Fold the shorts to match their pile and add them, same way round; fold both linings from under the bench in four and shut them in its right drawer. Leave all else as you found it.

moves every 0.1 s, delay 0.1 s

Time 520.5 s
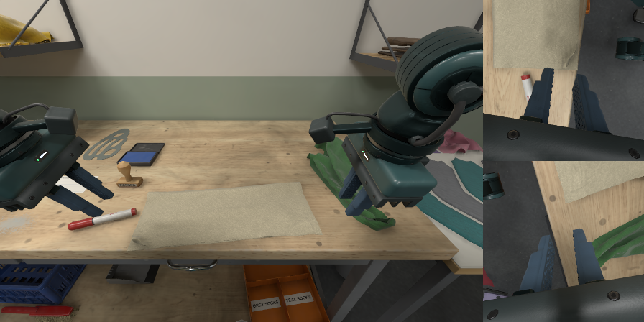C534 R544562308499598521500479598022e613502268 L440562309535592520492524403022e366529251 E500534

R500482500e500480501 L500482500e500479500
R500489500e500483502 L500489500e500484500
hold
hold
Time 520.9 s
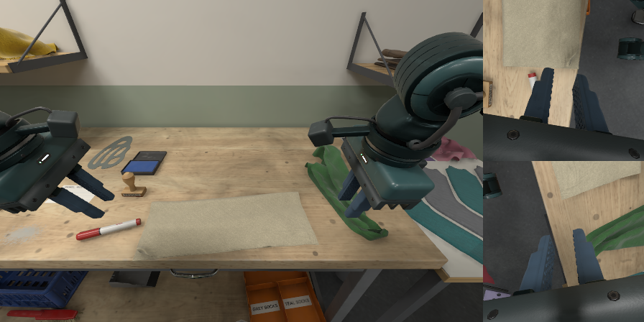C534 R544563308500598521500479598022e613504269 L440564309534592520492524403022e366531251 E500534

hold
hold
L500499500
B500501502
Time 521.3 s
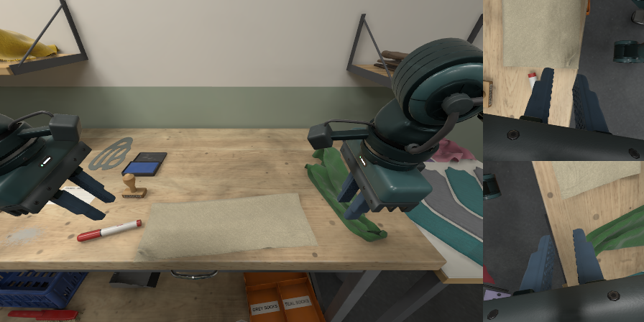C534 R544563308500598521500479598022e613504269 L440564309534592520492524403022e366531251 E500534

B502507509
B504515520
B506523531
B507528538
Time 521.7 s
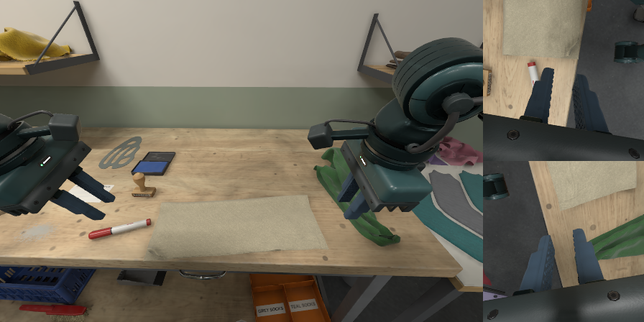C534 R544563308499598521500479598022e612504269 L440564309534592520492524403022e366531251 E500534

B508530540
B507528538
B506523532
B504515522
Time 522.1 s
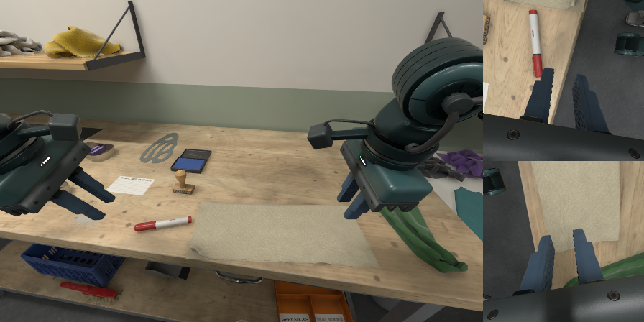C534 R544563308500598521500479598022e613504269 L440564309535592520492524403022e366531250 E500534

B502506509
hold
hold
hold
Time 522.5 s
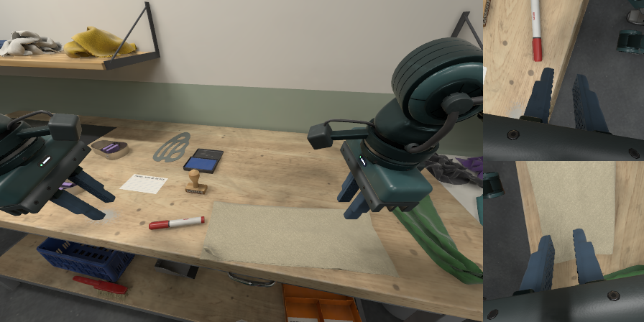C534 R544563308500598521500479598022e612504269 L440564309534592520492524403022e366531251 E500534

hold
hold
hold
R500504505499507501538 L512503501500507503538
R500507510497515501500 L525507502500514506500
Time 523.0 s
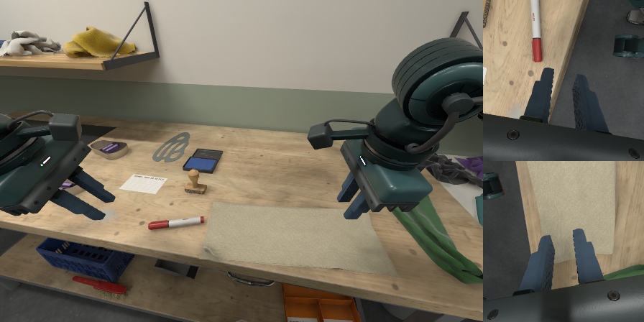C534 R544564308500598521501479598022e612504270 L440564309534592519491524403023e367529253 E500534

R501509513497517501500 L530509503500516507500
R501508512497517502500 L529508502500516507500
R500508511497517502500 L529507501500517507500
R500508511497517502500 L529508502500517507500
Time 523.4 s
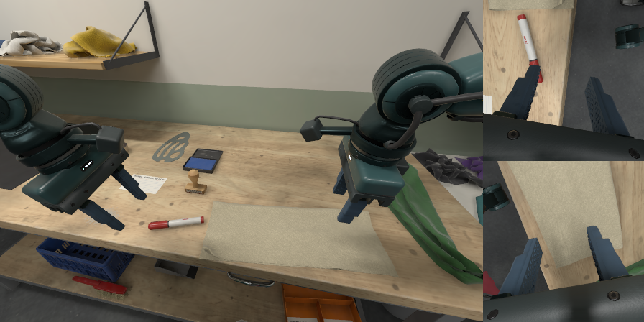C534 R544567314502599516527485595058e609504274 L453568310528595512465521409059e375521268 E500534

R500508512497517502500e492497507 L528508503500516506500e526483531
R500508512497518502500 L528507502500516506500
R500508512497518501500 L528507502500517507500
R500508511497517501500 L529508503500517507500
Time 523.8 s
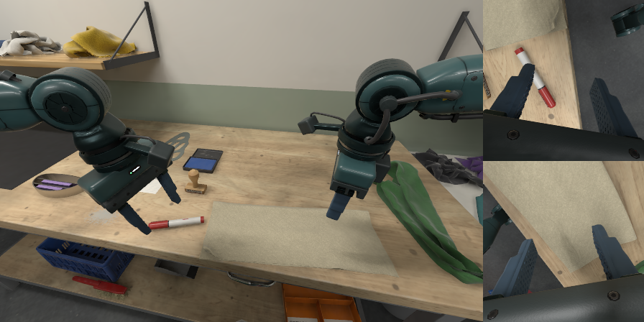C534 R544571319502599510551490585060e606503278 L466571311520598505442516421060e387514282 E500534

R500508512498517502500 L529508503500516507500
R500508512498517502500 L528507502500516507500
R500508511497517502500 L528507502500516506500
R500508511497517502500 L528507503500516506500e539495521
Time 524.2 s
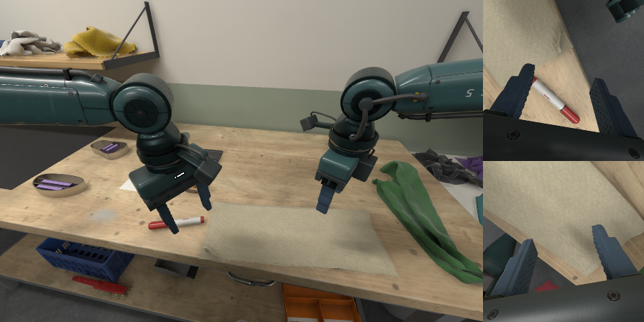C534 R544574324502600505572495569060e603504281 L478574312510600502422508438060e403512294 E500534

R500508512497517502500 L528507503500516507500e540495519
R499508512497517501500 L529508502500516507500e540498517
R494512511497516500500 L531512501502516504500e537501514
R489515511497516500500 L532516499503515501500
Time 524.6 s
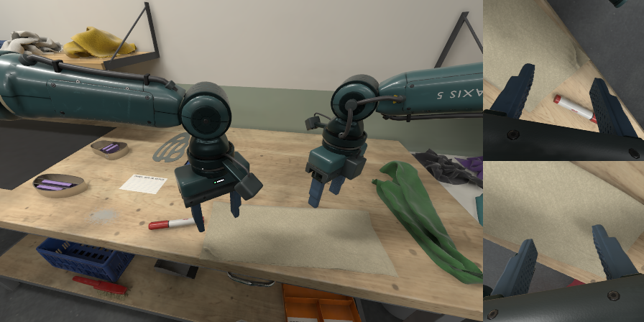C534 R543577328500600500586500551060e601505284 L489577313501600500410501456060e416511300 E500534

R487517511496516499500 L532517497504514500500
R486517511496516499500 L533517497504514500500
R487518510497516499500e479504516 L533517497505514500500
R487517510497516499500 L533517497505514500500
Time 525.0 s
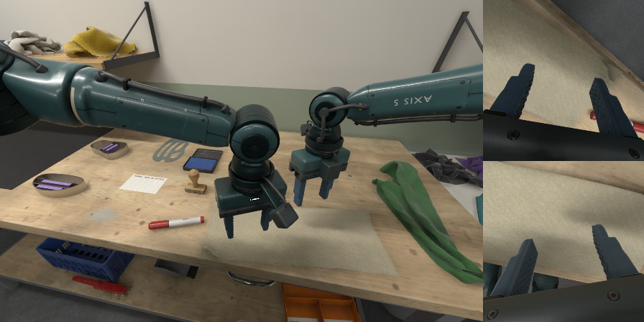C534 R538585334501600493597501526060e591508293 L505585312499600506402501479060e435514305 E500534

R487517511496516499500e484514516 L533517497504514500500
R486517511496516500500e487520516 L533517497504513501500
R486517511497516500500e486517514 L533517497504513501500
R488516509497515499500 L531516497504513500500
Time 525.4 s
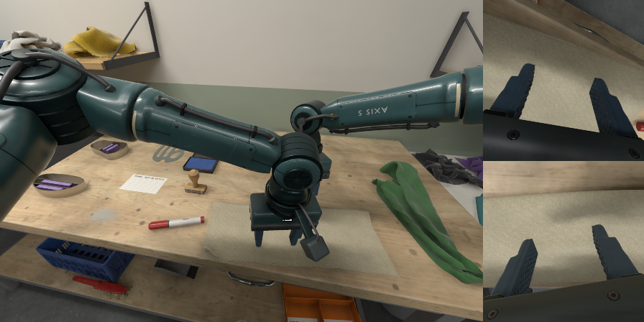C534 R533592338500599487600501505060e585513298 L518592311500599512400500497060e446517307 E500534

R492510506498509499500 L519509498503509500500
L507503500
L500500500500500499500
hold
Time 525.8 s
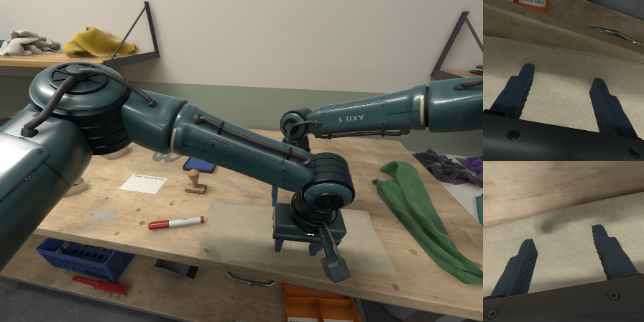C534 R529596341499599484600500490060e581516302 L526596310501599516401499510060e454520307 E500534

hold
hold
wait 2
R501499500
hold
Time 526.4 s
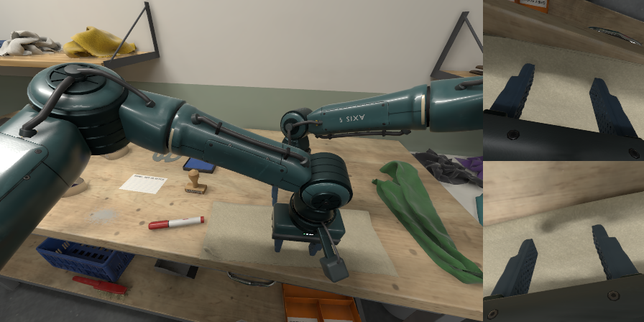C534 R529596341499599484600500491060e581516302 L526596310502599516400500510060e454520307 E500534

hold
hold
R500506499 L501506501
R500512498 L501512502e504503500
R501514498 L500515502
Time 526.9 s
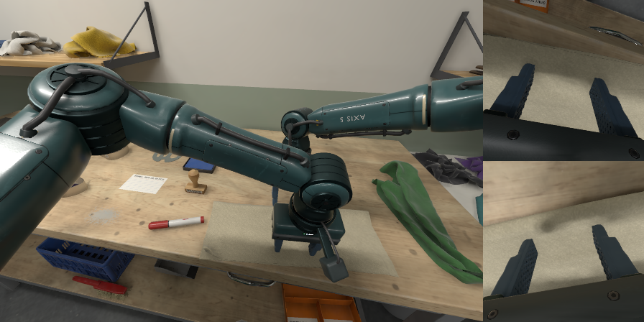C534 R529598340499599484600500491060e581517302 L526598310502599516400500510060e455521307 E500534

R501513498 L500514502
R501510498 L500511500
R500507499 L500507500
R500505500 L500505500
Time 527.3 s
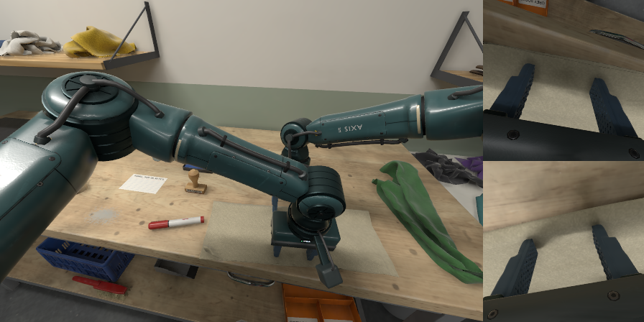C534 R530602340499599484600500490060e581519302 L526603311502599516400500510060e456523307 E500534

R500505500 L500505500
hold
hold
hold
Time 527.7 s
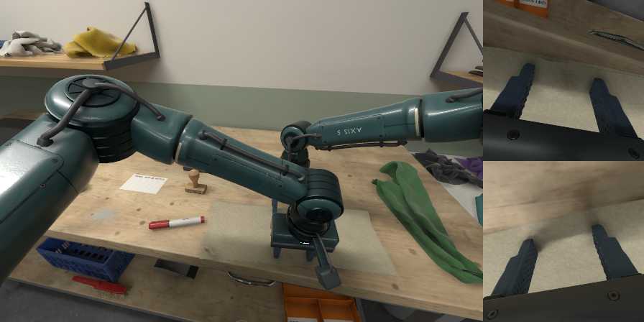C534 R530603340498599485600500490060e582520303 L526604311502599516400501510060e456523308 E500534

R500503500499500500493 L500504500500500501493
R500502500499500500490 L500503500500500501490
R501501500500500500490 L500502500500500501490
R501501500500500499495 L499502500500500501496
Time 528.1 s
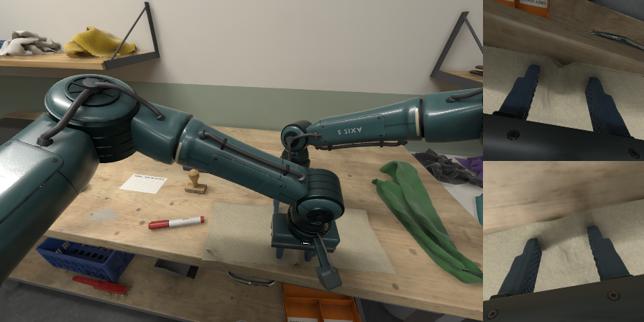C534 R530603340498599485600501490049e582520303 L527603311502599516400501510048e456523307 E500534

hold
hold
hold
R500501500500500500493 L499502500500500501492
